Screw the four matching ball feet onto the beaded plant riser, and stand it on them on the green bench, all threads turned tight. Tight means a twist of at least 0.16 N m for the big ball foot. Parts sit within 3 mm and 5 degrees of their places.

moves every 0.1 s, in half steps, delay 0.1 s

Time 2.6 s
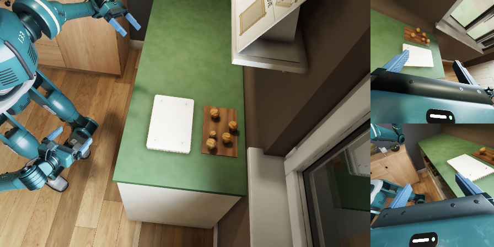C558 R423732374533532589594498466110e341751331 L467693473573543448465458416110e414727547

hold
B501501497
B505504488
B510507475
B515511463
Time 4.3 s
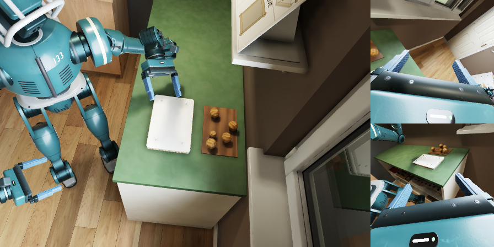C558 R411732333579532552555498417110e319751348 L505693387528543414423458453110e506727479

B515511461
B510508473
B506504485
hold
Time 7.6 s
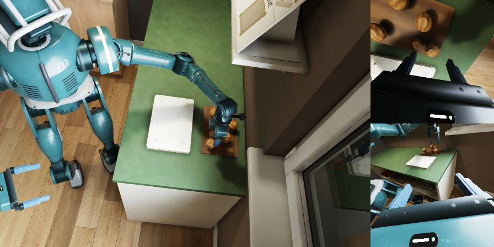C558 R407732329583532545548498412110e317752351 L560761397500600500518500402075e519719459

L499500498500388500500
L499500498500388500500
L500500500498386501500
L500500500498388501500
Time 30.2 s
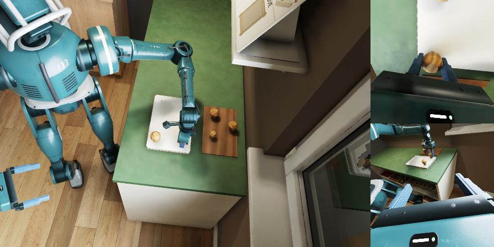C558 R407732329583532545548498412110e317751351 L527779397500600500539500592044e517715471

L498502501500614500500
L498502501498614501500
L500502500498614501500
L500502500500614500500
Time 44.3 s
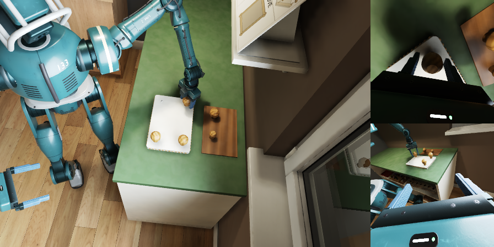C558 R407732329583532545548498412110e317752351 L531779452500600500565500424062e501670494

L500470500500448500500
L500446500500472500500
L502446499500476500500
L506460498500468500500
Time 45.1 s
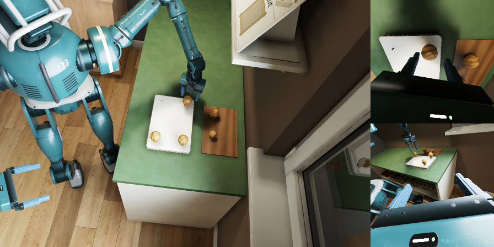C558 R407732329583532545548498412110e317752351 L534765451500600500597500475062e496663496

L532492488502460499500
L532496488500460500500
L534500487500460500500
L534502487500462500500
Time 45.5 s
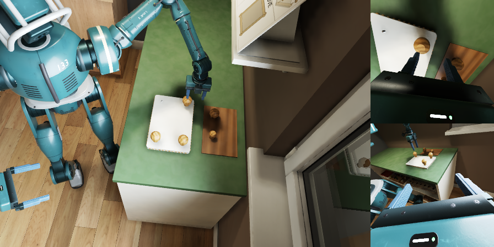C558 R407732329583532545548498412110e317752351 L541764449500600500600500504062e500665493

L534500487500460500500
L534500487500460500500
L534500489499460498500
L534500487500460500500
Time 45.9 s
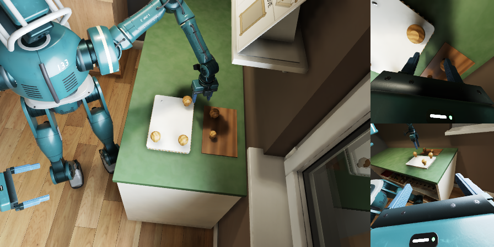C558 R407732329583532545548498412110e317752351 L548764446500600500594500533062e504668490

L534500489500460500500
L534502487500462500500
L534502487500460500500
L534502487500460500500
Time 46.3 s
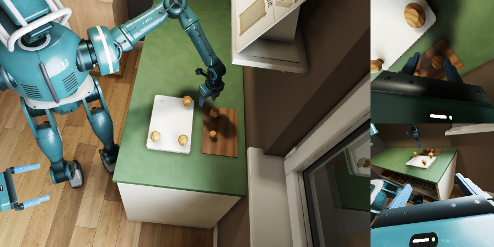C558 R407732329583532545548498412110e317752351 L555764443500600500581500559062e507672487

L534504487500460500500
L530510488500462500500
L526518489500460500500
L522524491500460500500
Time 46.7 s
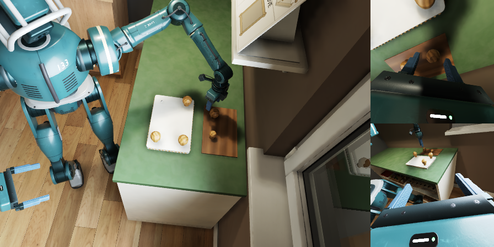C558 R407732329583532545548498412110e317752351 L562765441500600500560500580062e511678484

L517530494500466500500
L510532497500476500500
L504522499500486500500
L500508500
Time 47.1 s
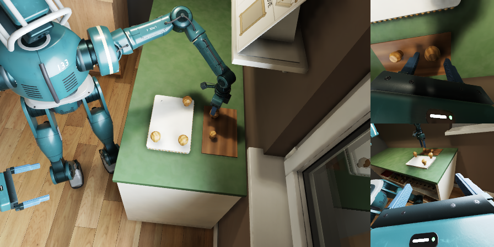C558 R407732329583532545548498412110e317752351 L565771439499600500541501591062e513683482

hold
hold
L504516499
L506534498
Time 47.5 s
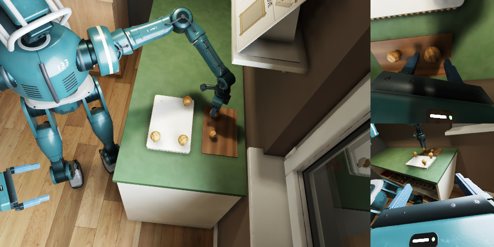C558 R407732329583532545548498412110e317752351 L565772440500600500540500592062e513683482

L503544497
L502542499
L500534500
L500526500
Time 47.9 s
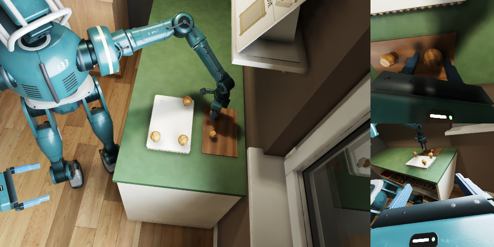C558 R407732329583532545548498412110e317752351 L565781439499600500540500592062e515689480

L500514500
hold
hold
L500500500500500500471
hold
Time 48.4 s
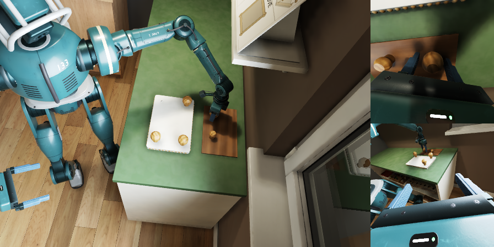C558 R407732329583532545548498412110e317752351 L565783439500600500540500592062e515690480

hold
hold
hold
hold
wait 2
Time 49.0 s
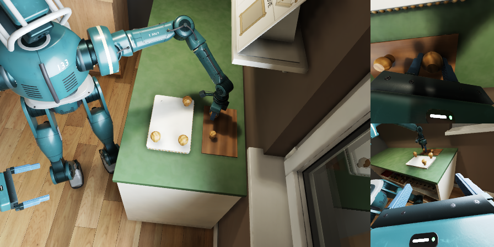C558 R407732329583532545548498412110e317752351 L565783439500600500540500592044e515690480

hold
hold
L500470500500500500490
L497438499501496497500
L488418495500484494500
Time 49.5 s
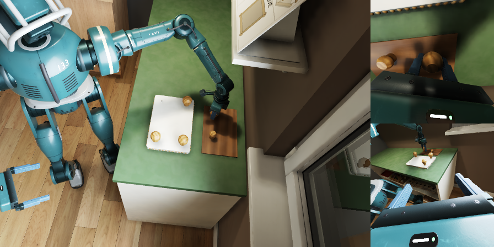C558 R407732329583532545548498412110e317752351 L565777439500600500539500592044e514686481

L469420489498474492500
L441446481498468494500
L416476475499466498500
L404494470498464501500
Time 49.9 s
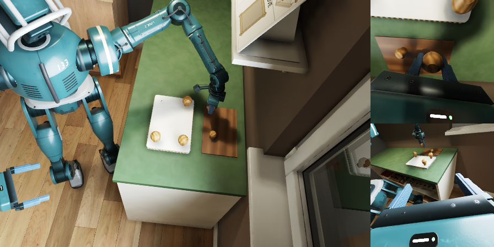C558 R407732329583532545548498412110e317752351 L554765435505600500518499598044e509672485

L404498470497464503500
L407500472497466505500
L416500475500470506500
L432498480501476508500
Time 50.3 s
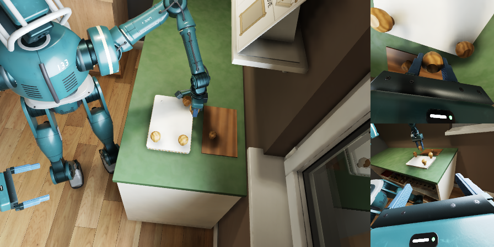C558 R407732329583532545548498412110e317752351 L535765430504600500494501600044e506666484

L444500484501482508500
L470500491501490504500
L488500495501496502500
hold
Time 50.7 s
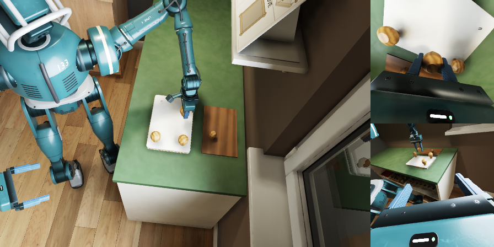C558 R407732329583532545548498412110e317752351 L527765427500600500485500599044e506665484

hold
hold
L501500496500502500500 B500500502
L500500487 B500500506
L499500479500504500500 B500499510
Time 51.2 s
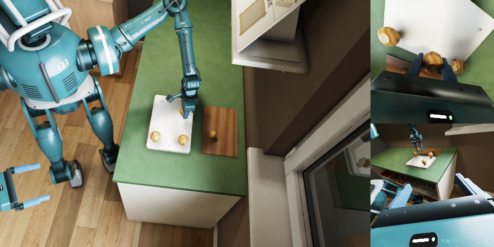C558 R407732329583532545548498412110e317752351 L527765427500600500486500599044e506666484

L500500475500506500500 B499499514
L500500468500508500500 B499499517
L501500464500508500500 B499499519
L502500460500508500500 B500499521
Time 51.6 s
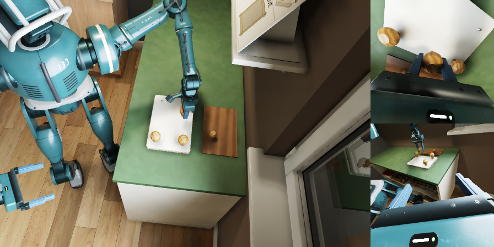C558 R411732330581532549552498415110e321752347 L527765427500600500486500599044e507671488

L499500458500508500500 B500499522
L499500458499508498500 B500499521
L500500460499508498500 B499499520
L499500465500508500500 B499499519
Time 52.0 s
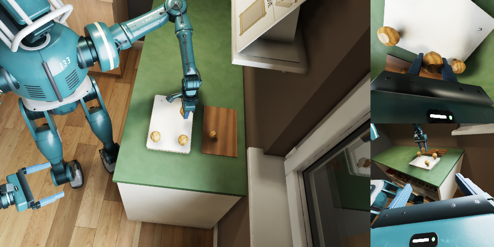C558 R418732331578532554557498418110e326752343 L527765427500600500486500599044e508681494

L499500471500506500500 B499499517
L501500477500506500500 B500499513
L501500483 B500499508
L501500489 B500500504
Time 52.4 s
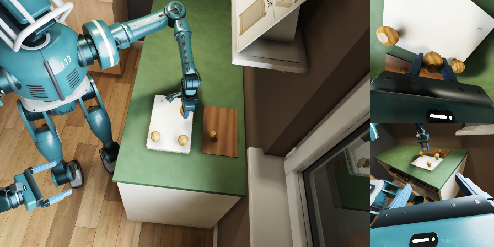C558 R422732333575532557561498421110e330751341 L527765428500600500486500599044e507690497

hold
hold
hold
hold
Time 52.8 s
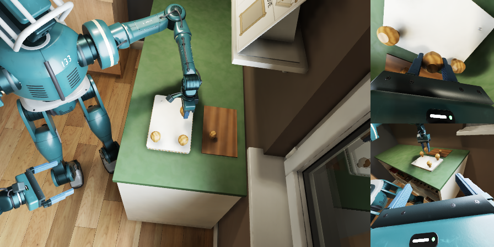C558 R422732333575532558561498421110e330752341 L527765428500600500485500599044e507691497

L499500498
L500500494500502500500 B500500503
L502500487 B500499506
L503500482500504500500 B499499509
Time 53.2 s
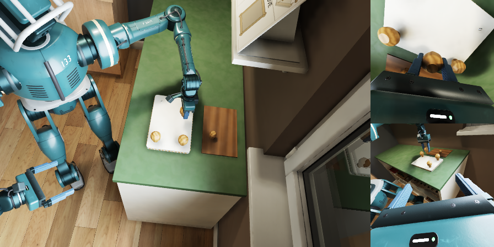C558 R423732333575532558562498422110e331752340 L527765427500600500485500599044e507695498

L501498477500504500500 B499499512
L501498472499506498500 B499499515
L502500468499508498500 B499498517
L503502463500508500500 B499498519
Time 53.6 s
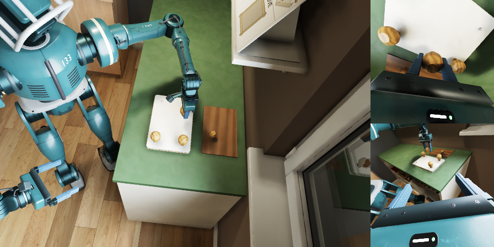C558 R427732335572532561565498424110e334752338 L527765428500600500486500599044e505708499

L502500460500508500500 B499498521
L503500457500508500500 B499498522
L502500455500508500500 B499498523
L502500453500510500500 B499498523
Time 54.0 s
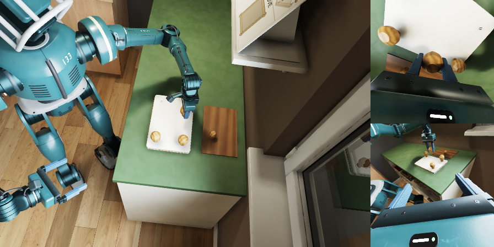C558 R432732338568532566570498428110e339751335 L527765428499600500485500599044e502720497

L502500453499510498500 B499498523
L500500456499510498500 B499498523
L501500458500508500500 B499498522
L502500460500508500500 B499498521
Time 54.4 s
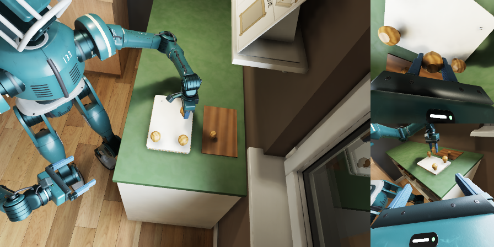C558 R438732341564532570575498433110e345751332 L527765428500600500485500599044e499727495

L502500461500508500500 B499498519
L501498466500506500500 B499498517
L501500472500506500500 B499499515
L501500477 B499499513
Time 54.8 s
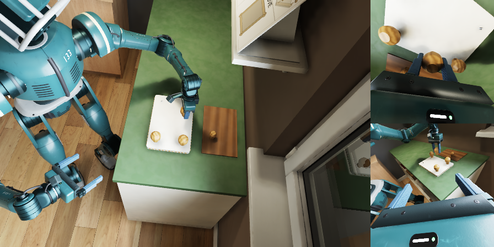C558 R442732344560532574578498437110e350751330 L527765427500600500485500599044e497729493

L501500483500504500500 B499499510
L500500487 B500499506
L500500494
L501500496 B500500501
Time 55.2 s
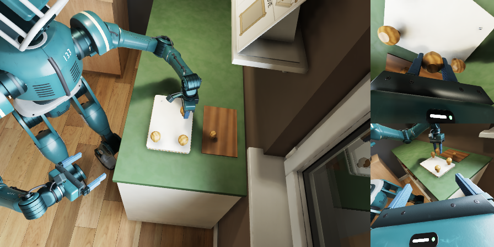C558 R443732345558532575579498439110e352752329 L527765428500600500485499599044e496730493

L501500496500502500500 B500500502
L500498494 B500500503
L499500490500502500500 B500500504
L500500487500502500500 B500500506
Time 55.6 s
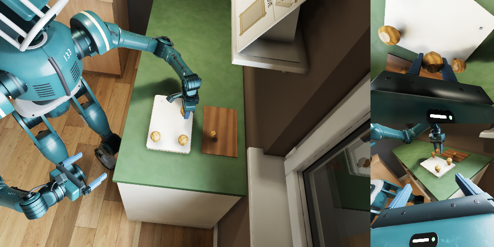C558 R444732345558532575580498439110e353752329 L527765427500600500485499599044e496730492

L499500485500504500500 B500500508
L499500484 B500500509
L499500479500504500500 B499500510
L499498477499504498500 B499499511
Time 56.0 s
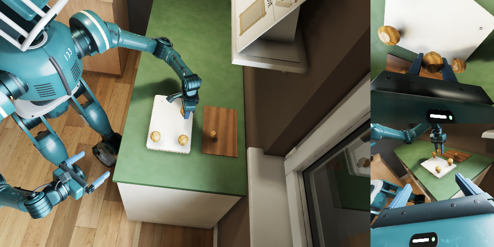C558 R446732347556532577581498442110e355752328 L527765427499600501485499599044e495731492

L498500475499506498500 B500499513
L499500471500506500500 B500499514
L501500470500506500500 B500500515
L498500469500506500500 B500500516
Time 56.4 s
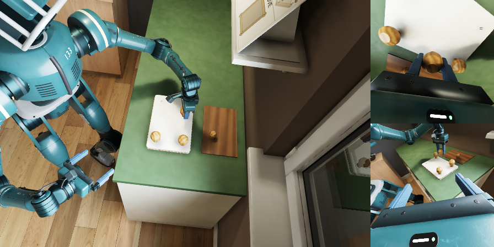C558 R449732349553532579583498445110e359752327 L527765427500600501486499599044e494732491

L500500466500506500500 B500500518
L498500463500508500500 B500499519
L498498461500508500500 B500499519
L497498459500508500500 B500499520
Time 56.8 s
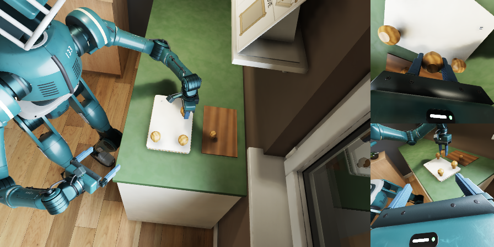C558 R454732353548532582586498450110e365752326 L527765427500600501485499599044e492732490

L498500456500508500500 B500500521
L498500456497510499500 B500500522
L498500454497510499500 B500499523
L498500454500510500500 B500499524
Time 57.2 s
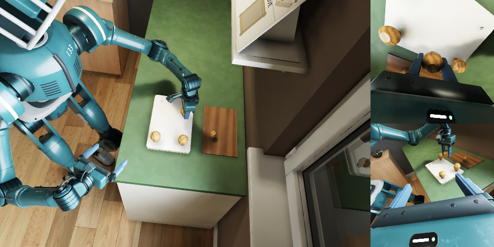C558 R459732358543532585589498455110e372752325 L528765427500600500486500599044e490733489

L497500453500510500500 B500499524
L499500452500508500500 B500499524
L498500450500510500500 B499499525
L498500448500510500500 B499499525
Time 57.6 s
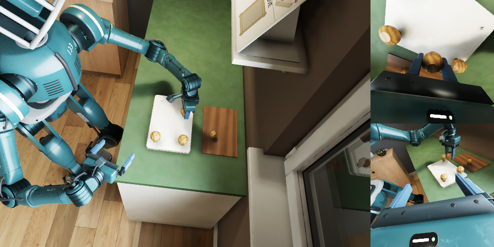C558 R464732363537532588592498462110e380751324 L527765427500600501486499599044e487732487

L497498451499510498500 B500499525
L498498450499510498500 B500499525
L498500448500510500500 B500500526
L498500448500510500500 B500500526
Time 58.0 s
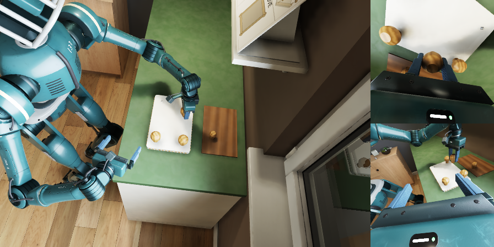C558 R469732369530532590595498469110e388752324 L527765427500600501485499599044e484731485

L497500451500510500500 B500499525
L497500451500510500500 B500499525
L498498450500510500500 B500499525
L500500454500510500500 B500499524
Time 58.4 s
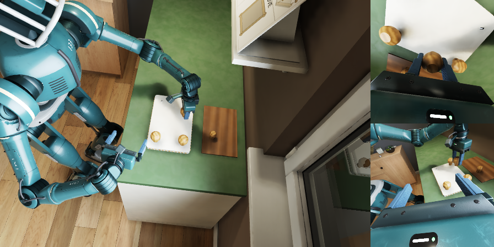C558 R473732376523532592597498476110e396751325 L527765427500600501486499599044e482729483

L497500453499510498500 B500499523
L497498453499510498500 B500499523
L498500454500508500500e503484465 B500500523
L499500458498508501500 B499500522
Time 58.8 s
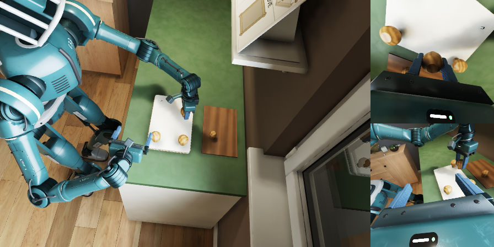C558 R477732382517532593599498483110e403751326 L527765427500600501486499599044e479727482

L499498458498508501500 B499499521
L498500461500508500500 B500499520
L498500461500508500500 B500499519
L498500463500508500500 B500500518
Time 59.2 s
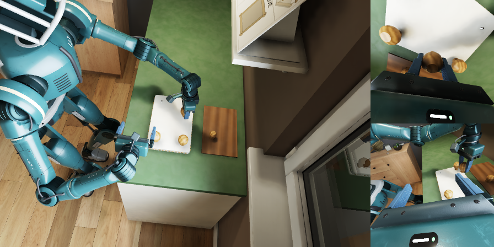C558 R480732388511532594599498489110e410751327 L527765427500600500486500599044e476724480

L498500467500506500500 B500500517
L498498467499506498500 B500499516
L499500471499506498500 B500499515
L500498473500506500500 B500499514
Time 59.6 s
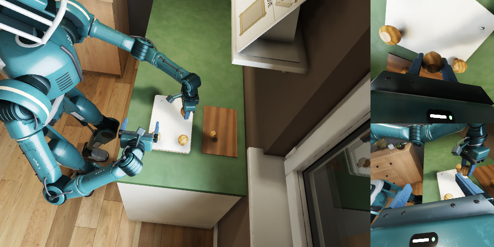C558 R482732392507532595600498494110e415751328 L527765427500600500485500599044e474723479

L501500477500504500500 B500500513
L499500479500504500500 B500500511
L498500482500504500500 B500500509
L499498484500504500500 B500500508
